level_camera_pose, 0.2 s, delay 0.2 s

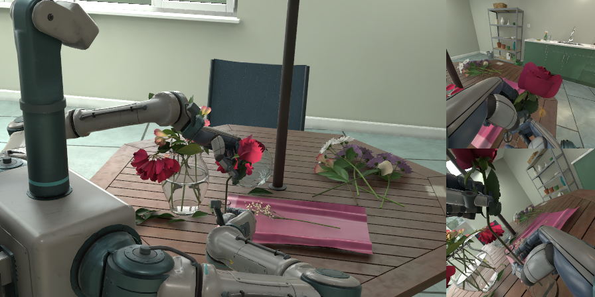R 35 637 1204, -45 26 86, 89 -1 46, 11, tips 15 33 121, 23 59 122, 6 61 122, -8 28 64, -17 31 57. L 55 513 1180, 37 75 -54, -83 1 -56, 0, tips 16 -42 122, 23 -58 122, 8 -53 123, -8 -29 64, -17 -31 57. Camera 756, 2 36 93, 100 -4 0
R509659551455526586589499546011t500500500i500500500m500500500r500500500l500500500 L514628545537575446417501444000t500500500i500500500m500500500r500500500l500500500

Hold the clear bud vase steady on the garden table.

R509659551455526586589499547000t501513495i499495498m500493497r500500499l501499502 L514631545t499487494i499504499m497514492r500500498l501500501
